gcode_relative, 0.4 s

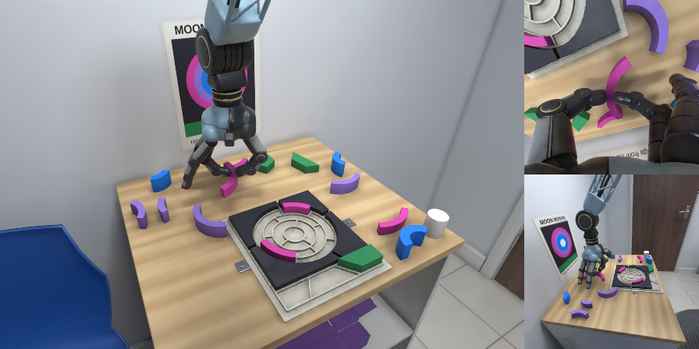R 773 90 66, 1 0 -100, 26 97 0, 8, tips 0 -19 158, 30 102 172, 0 12 160, -30 104 172. Base. Camera 161 209 470, 80 -25 -55, -30 -95 -1

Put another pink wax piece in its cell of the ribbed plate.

G91 G1 X-25.2 Y-6.2 Z0.7 A0.1 B-0.2 C-41.2 S0.0
M100 (ring) 0.0 -2.0 0.6
